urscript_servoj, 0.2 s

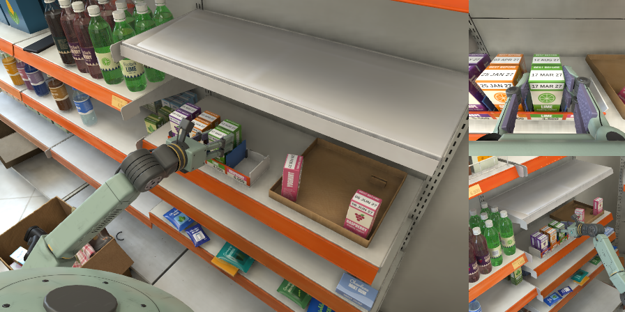R joints -82 92 50 124 94 54 -27, 733 42 860, 87 -40 -29, -42 -91 0, 51. Torso joints 280. Base. Camera 70 -172 1417, 72 19 -67, 22 -97 -4
servoj([-1.4244, 1.5981, 0.8686, 2.1611, 1.6391, 0.9448, -0.4699])
rq_move(147)
set_torso([0.280])
set_base([0.000, 0.000, 0.0000])

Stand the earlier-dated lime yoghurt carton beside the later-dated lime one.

rq_move(132)
set_base([0.000, 0.000, 0.0001])
